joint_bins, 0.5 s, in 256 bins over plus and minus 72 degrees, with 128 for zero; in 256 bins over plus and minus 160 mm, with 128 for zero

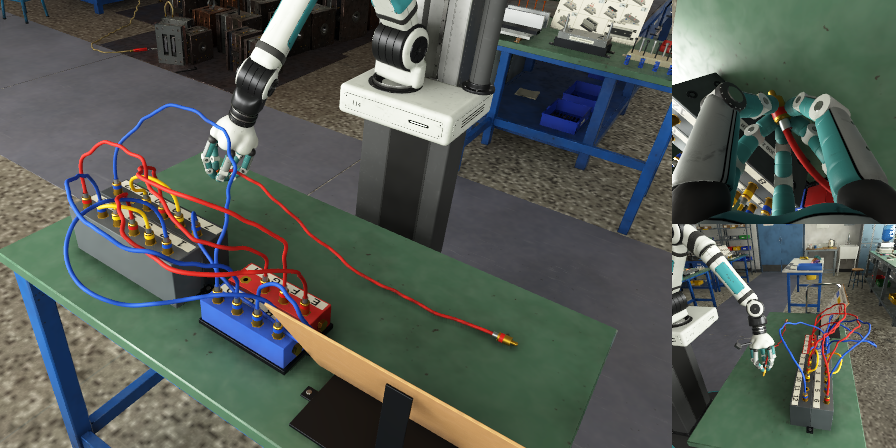R joints 9 25 115 -33 31 -58, 575 -154 127, 16 -31 -94, 27 93 -26, 14, tips 0 -23 144, 15 -6 147, 7 9 144, -7 8 145, -13 -5 146. Torso joints 701. Base. Camera 1390 678 798, -70 -44 -57, -57 82 6

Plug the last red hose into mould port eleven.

153 135 105 211 146 51 0 128 128 128 128 128 128 128 128 128 128 128 128 128 128 128 128 128 128 128
